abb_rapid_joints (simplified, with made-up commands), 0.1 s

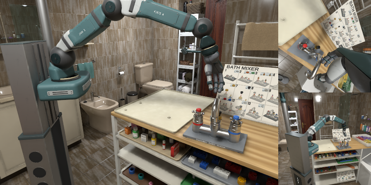R joints 19 48 62 47 -62, 700 -240 1131, -14 -51 -85, 77 48 -42, 36, tips 15 21 124, 24 72 125, 6 72 125. Torso joints 771. Base. Camera 358 -923 1359, 6 95 -31, 100 -8 -4
MoveAbsJ [18.7,48.4,62.4,47.2,-61.6], v10, fine, tool0;
g_MoveTo 36.0;
Set_thumb [14.9,21.1,124.4];
Set_index [23.6,72.3,125.1];
Set_middle [6.1,71.8,125.5];
Set_torso [770.7];
Set_base [0.0,0.0,0.0];

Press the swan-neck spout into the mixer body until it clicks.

MoveAbsJ [19.2,47.5,64.1,43.9,-52.4], v150, fine, tool0;
g_MoveTo 35.8;
Set_thumb [15.4,21.4,123.7];
Set_index [23.6,72.5,125.1];
Set_middle [6.1,71.6,124.7];
Set_base [-0.1,0.0,0.0];
